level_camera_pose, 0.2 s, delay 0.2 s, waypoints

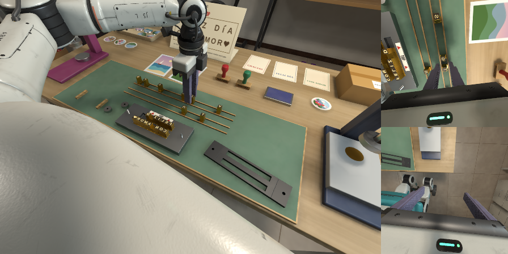R 390 139 -104, 0 100 0, 82 0 -58, 128. L 1 379 424, 0 100 0, 47 0 88, 30. Base. Head 35 53. Camera 1179, 0 80 60, 100 0 0
R598535224500600500582500442128 L500595356500600500547500588030 B500500500 E500500

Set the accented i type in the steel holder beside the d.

L500595356500600500547500588007
